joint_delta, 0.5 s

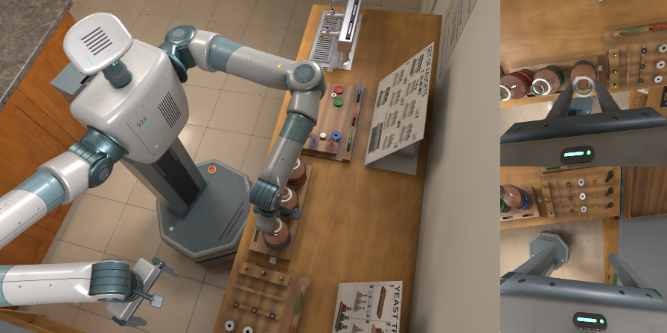R joints -10 123 12 124 118 -73 36, 427 -430 383, 0 0 -100, 0 -100 0, 128. L joints 94 7 -100 94 -87 81 -79, 555 -74 206, -1 0 -100, 26 -97 0, 53. Torso joints 744. Base. Camera 819 -334 1345, -34 31 -89, 84 52 -14

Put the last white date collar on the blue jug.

R500499500500500500499500 L497502498502496497500490 B500500500
